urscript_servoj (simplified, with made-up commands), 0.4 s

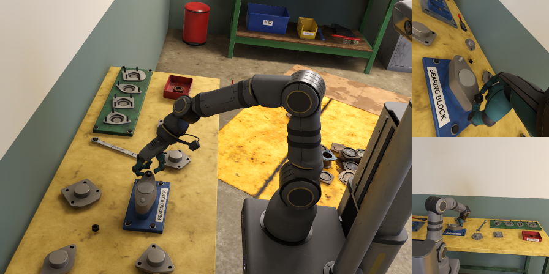R joints 6 5 -15 119 49 41 -83, 460 -51 70, 1 1 -100, 87 49 2, 15, tips 14 20 90, 14 59 91, 5 36 62. Torso joints 469. Base. Camera 350 812 836, -3 -81 -58, -99 -4 11
servoj([0.1074, 0.0792, -0.2600, 2.0747, 0.8476, 0.7174, -1.4522])
rq_move(208)
set_thumb([0.014, 0.020, 0.090])
set_index([0.014, 0.059, 0.091])
set_middle([0.005, 0.036, 0.062])
set_torso([0.469])
set_base([0.000, 0.000, 0.0000])

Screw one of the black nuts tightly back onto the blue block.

servoj([0.2242, 0.4687, -0.1946, 1.5588, 0.7193, 1.4578, -2.1497])
rq_move(207)
set_thumb([0.015, 0.020, 0.090])
